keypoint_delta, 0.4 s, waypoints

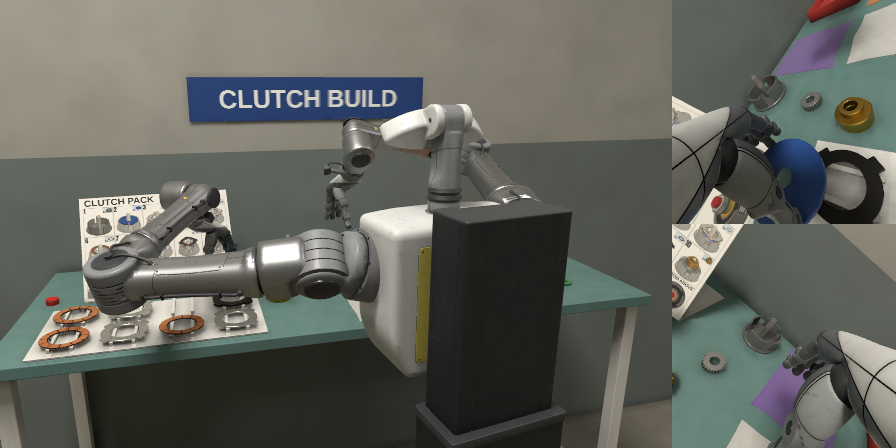R 2 351 1420, 0 100 0, -37 0 93, 104, tips 9 -10 133, 25 112 135, 7 113 135, -11 113 131. L -323 455 1340, 0 100 0, -45 0 -89, 104, tips 10 1 135, 26 -127 128, 8 -116 134, -14 -132 125. Base. Camera 564, 0 25 97, 100 0 0

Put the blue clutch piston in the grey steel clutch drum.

R500500500500500500500500500 L603480610501499514498499487t503480503i500500500m500519501r500500500
